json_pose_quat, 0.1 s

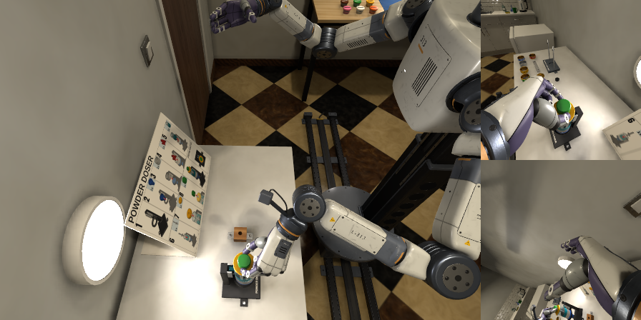R 649 -123 1342, 1 100 10, 100 -1 0, 96, tips 15 -12 123, 21 106 124, 4 106 125, -13 107 122, -28 104 102. L 593 466 1039, 60 -5 -80, -9 -100 0, 18, tips 15 -24 124, 15 -68 125, 7 -45 65, -10 -42 58, -22 -42 52. Camera 583 654 1734, 4 -58 -81, -100 -5 -2
{"right": {"position": [0.649, -0.123, 1.342], "rotation": [0.521, -0.476, -0.475, -0.526], "gripper": 0.096, "thumb": [0.015, -0.012, 0.123], "index": [0.021, 0.106, 0.124], "middle": [0.004, 0.106, 0.125], "ring": [-0.013, 0.107, 0.122], "little": [-0.028, 0.104, 0.102]}, "left": {"position": [0.593, 0.466, 1.039], "rotation": [0.012, 0.948, -0.042, 0.315], "gripper": 0.018, "thumb": [0.015, -0.024, 0.124], "index": [0.015, -0.068, 0.125], "middle": [0.007, -0.045, 0.065], "ring": [-0.010, -0.042, 0.058], "little": [-0.022, -0.042, 0.052]}}

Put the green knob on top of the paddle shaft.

{"left": {"position": [0.594, 0.466, 1.038], "gripper": 0.021, "thumb": [0.015, -0.021, 0.124], "index": [0.015, -0.072, 0.125], "ring": [-0.011, -0.042, 0.058], "little": [-0.021, -0.042, 0.052]}}
